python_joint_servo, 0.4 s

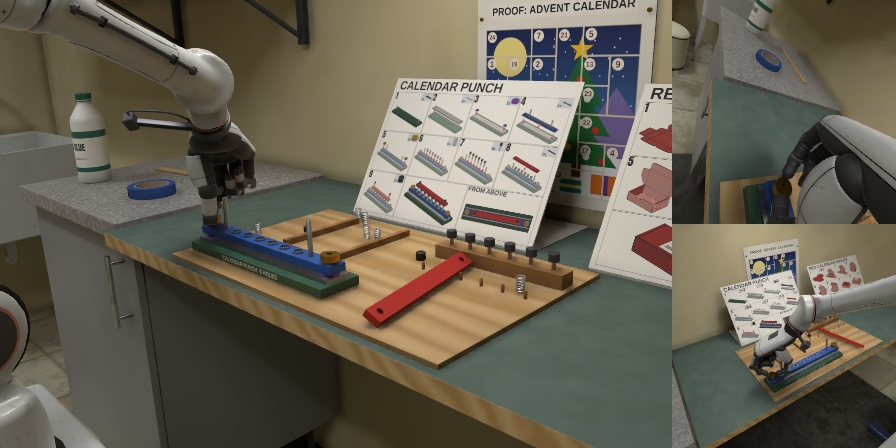R joints -17 -2 117 25 44 -70, 530 243 917, 2 2 -100, 62 78 3, 12, tips 25 42 154, 26 88 156, 9 62 100, -14 58 88, -31 58 80. Torso joints 363. Base. Camera -57 -750 1229, 63 72 -28, 74 -67 -5
arm.servo_j([-0.289, -0.040, 2.038, 0.430, 0.764, -1.225])
arm.gripper.move(0.012)
arm.move_thumb(0.025, 0.042, 0.154)
arm.move_index(0.026, 0.088, 0.156)
arm.move_middle(0.009, 0.062, 0.100)
arm.move_ring(-0.014, 0.058, 0.088)
arm.move_little(-0.031, 0.058, 0.080)
torso.move(0.363)
base.move(0.000, 0.000, 0.000)

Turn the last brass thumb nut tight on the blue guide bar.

arm.servo_j([-0.288, -0.040, 2.039, 0.432, 0.763, -1.225])
arm.gripper.move(0.008)
arm.move_thumb(0.008, 0.046, 0.154)
arm.move_index(0.041, 0.084, 0.156)
arm.move_middle(0.009, 0.062, 0.099)
arm.move_ring(-0.014, 0.058, 0.089)
